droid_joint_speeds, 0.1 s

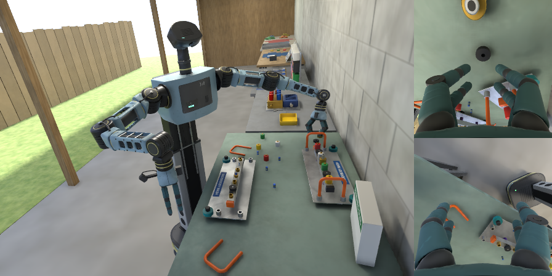R joints 53 73 -51 97 -99 94 44, 459 -416 1031, 0 1 -100, -91 42 0, 112, tips 18 -65 131, 19 65 131, -19 65 131, -19 -65 131. L joints 66 62 -88 33 -63 78 -31, 453 567 908, 3 -31 -95, 100 9 0, 41, tips 19 29 131, 19 -29 131, -19 -29 131, -19 29 131. Torso joints 793. Base. Camera 1157 -746 1607, -73 54 -43, 64 76 -12

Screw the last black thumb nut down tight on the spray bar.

[0.00, -0.01, 0.00, -0.01, 0.00, 0.00, 0.00, 0.00, 0.000, 0.000, 0.000, 0.000, 0.000, 0.000, 0.000, 0.000, 0.000, 0.000, 0.000, 0.000, -0.18, -0.32, 0.04, -0.53, 0.10, -0.03, -0.26, 0.63, 0.000, 0.000, 0.000, 0.000, 0.000, 0.000, 0.000, 0.000, 0.000, 0.000, 0.000, 0.000, 0.000, 0.000, 0.000, 0.00]
